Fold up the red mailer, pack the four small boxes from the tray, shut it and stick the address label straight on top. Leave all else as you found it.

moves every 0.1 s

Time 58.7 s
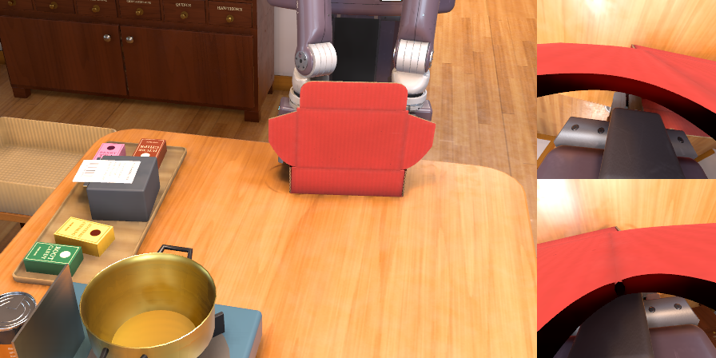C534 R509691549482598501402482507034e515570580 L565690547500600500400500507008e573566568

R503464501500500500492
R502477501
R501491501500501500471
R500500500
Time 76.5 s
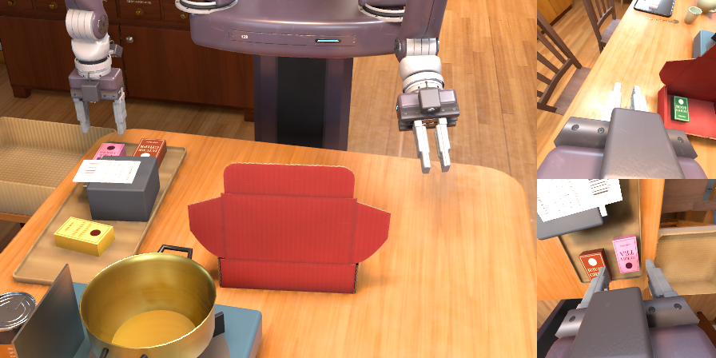C534 R411679558500600500401500511066e419552563 L565652481505557418401511501020e563551520

R499537503
R500533502
R501523501
R501511501500500501497
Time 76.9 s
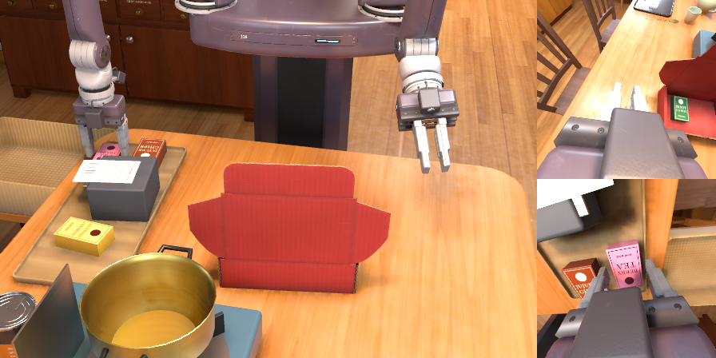C534 R411693558501600500401501512066e417566563 L565652481505557418401511501020e563551520

R500504500
R500502500499500500497
hold
R500500501500500500497
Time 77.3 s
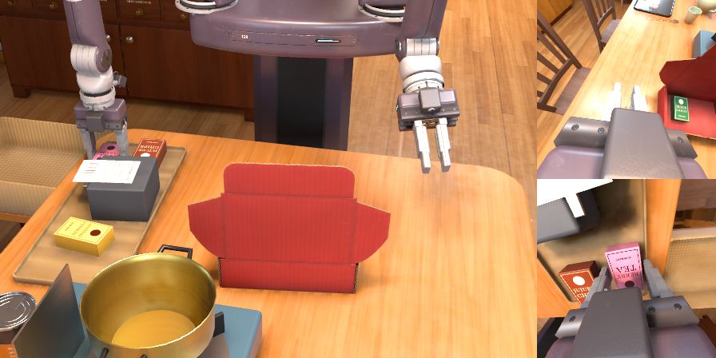C534 R411694558501600499401501512060e417568563 L565652481505557418401511501020e563551520

hold
R501499501500500500497
hold
R500499501500500500497
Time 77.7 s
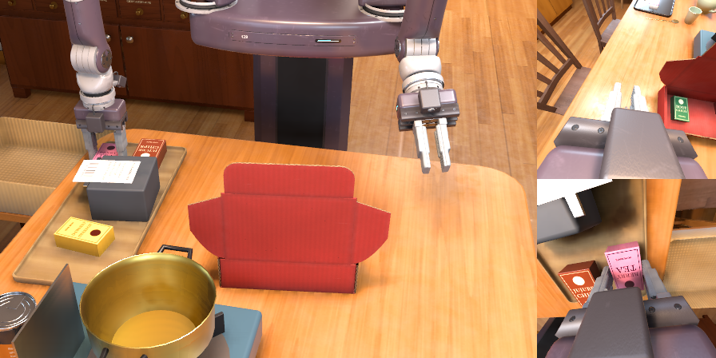C534 R411694558501600500401501512054e417568563 L565652481505557418401511501020e563551520

hold
R501499501500500500497
hold
R501499501500500500497
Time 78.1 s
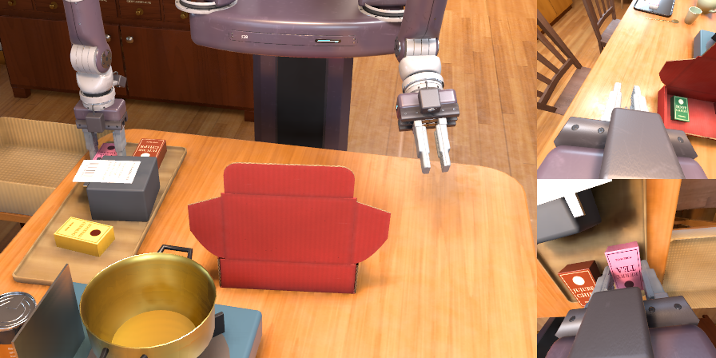C534 R411694558501600500401501512049e417568563 L565652481505557418401511501020e563551520

hold
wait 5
R501473501
R502447499
R510440491
